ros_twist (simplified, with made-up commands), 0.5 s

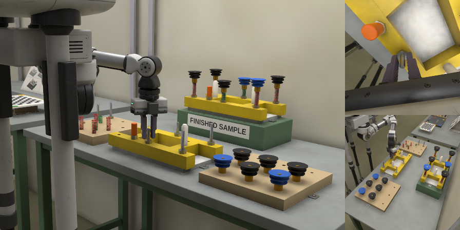R 543 20 51, 0 1 -100, 92 -39 0, 19. Base. Camera -397 -976 407, 71 67 -21, 69 -72 2

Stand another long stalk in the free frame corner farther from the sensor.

twist: {linear: {x: 0.000, y: 0.001, z: 0.052}, angular: {x: 0.00, y: 0.00, z: 0.00}}
gripper: {position: 0.026}
cmd_vel: {linear: {x: 0.000, y: 0.000}, angular: {z: 0.000}}
